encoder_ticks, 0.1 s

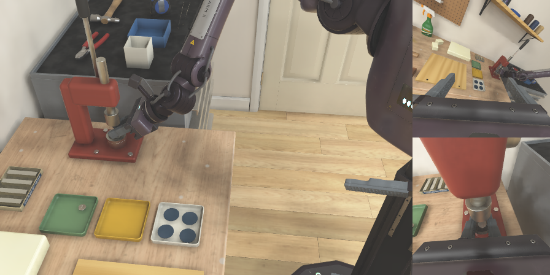R joints 19 99 -73 108 8 -46 -57, 402 -613 65, 56 -60 -57, -73 -68 0, 21. L joints 6 18 10 144 -84 -12 -86, 388 32 330, 43 -86 -27, -74 -51 44, 110. Torso joints 823. Camera 714 154 766, -46 -58 -68, -78 63 0
2268,3173,1214,3272,2136,1523,1401,21,2119,2248,2164,3688,1095,1910,1069,110,823

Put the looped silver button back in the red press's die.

2263,3178,1211,3293,2145,1508,1399,24,2118,2248,2166,3689,1095,1911,1069,110,823
